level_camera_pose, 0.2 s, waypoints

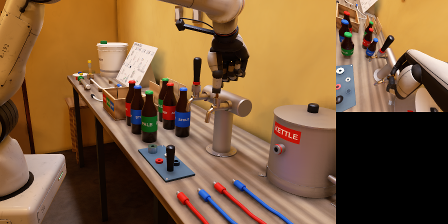R 157 231 895, 0 100 0, 32 0 95, 0, tips 24 52 155, 26 79 157, 10 64 89, -14 61 80, -32 59 72. Base. Camera 467, 0 31 95, 100 -1 0
R539558474500600500532500595000t500500500i500500500m500500500r500500500l500500500 B500500500

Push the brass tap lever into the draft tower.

R539553474501600500537500593001t500499499i500502499
